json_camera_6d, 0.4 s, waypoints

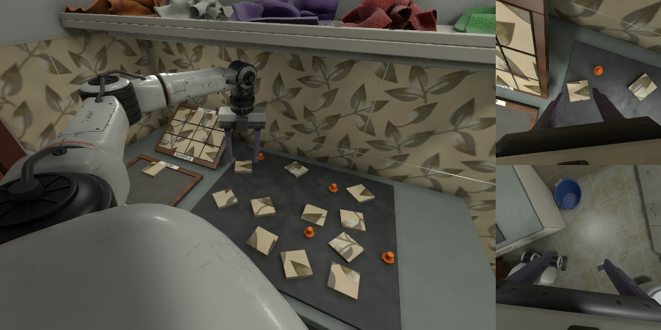R 477 307 24, 0 79 62, 56 51 -65, 128. L -16 -23 721, 0 79 61, 100 0 0, 70. Base. Head 56 38. Camera 477, 0 -79 -62
{"right": {"position": [0.477, 0.307, 0.024], "rotation": [0.831, -0.342, 0.439, 0.557, 0.512, -0.654], "gripper": 0.128}, "left": {"position": [-0.016, -0.023, 0.721], "rotation": [0.002, -0.612, 0.791, 1.000, 0.002, -0.001], "gripper": 0.070}, "base": [0.000, 0.000, 0.000], "head": [0.978, 0.662]}

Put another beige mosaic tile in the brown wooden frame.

{"right": {"position": [0.477, 0.307, 0.024], "rotation": [0.831, -0.342, 0.439, 0.557, 0.512, -0.654], "gripper": 0.128}, "left": {"position": [-0.015, -0.006, 0.735], "rotation": [0.003, -0.615, 0.789, 1.000, 0.002, -0.002], "gripper": 0.070}, "base": [0.000, 0.000, 0.000], "head": [0.978, 0.663]}
